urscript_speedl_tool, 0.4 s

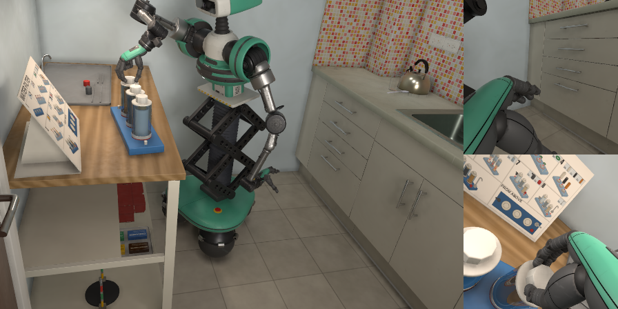R -350 500 1502, -2 100 0, -93 -2 -36, 30, tips 19 25 124, 23 67 125, 6 74 126, -10 43 56, -22 42 51. L 359 1024 1698, 78 55 28, -3 48 -88, 96, tips 15 12 123, 21 -106 124, 4 -106 125, -13 -107 122, -28 -104 102. Base. Camera 1532, 6 47 88, 99 -12 0

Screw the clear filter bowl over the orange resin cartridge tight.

speedl(in_tool([0.000, 0.003, -0.001, 0.00, 0.00, 0.24]), a=5) # right
rq_move(215) # right
set_thumb([-0.004, 0.000, 0.001]) # right
set_index([0.000, -0.006, 0.001]) # right
set_middle([0.000, -0.006, -0.003]) # right
set_ring([0.000, 0.000, 0.000]) # right
set_little([0.000, 0.000, 0.000]) # right
speedl(in_tool([0.000, 0.000, 0.000, 0.00, 0.00, 0.00]), a=5) # left
rq_move(0) # left
set_thumb([0.000, 0.000, 0.000]) # left
set_index([0.000, 0.000, 0.000]) # left
set_middle([0.000, 0.000, 0.000]) # left
set_ring([0.000, 0.000, 0.000]) # left
set_little([0.000, 0.000, 0.000]) # left
set_base([0.000, 0.000, 0.000])
